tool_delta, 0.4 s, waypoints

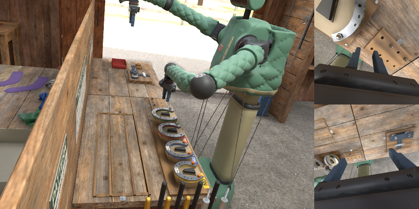R -136 295 1810, 0 100 0, -20 0 98, 110. L 165 704 1527, 0 100 0, -60 0 80, 32. Base. Camera 1664, 7 44 89, 99 -15 0

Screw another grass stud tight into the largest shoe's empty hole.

R499500500500500500500 L479591525499500409500 B500500500
